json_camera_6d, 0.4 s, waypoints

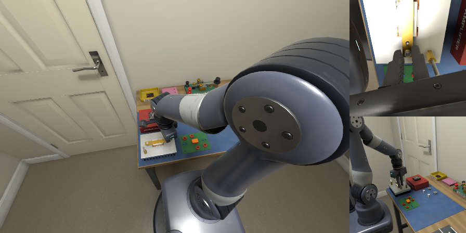R -35 98 615, 1 60 80, -45 -71 54, 15. Base. Camera 624, 0 -60 -80
{"arm": {"position": [-0.035, 0.098, 0.615], "rotation": [-0.894, 0.359, -0.266, -0.447, -0.712, 0.541], "gripper": 0.015}, "base": [0.000, 0.000, 0.000]}

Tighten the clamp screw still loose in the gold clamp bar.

{"arm": {"position": [-0.035, 0.098, 0.615], "rotation": [-0.202, 0.785, -0.586, -0.979, -0.161, 0.123], "gripper": 0.015}, "base": [0.000, 0.000, 0.000]}
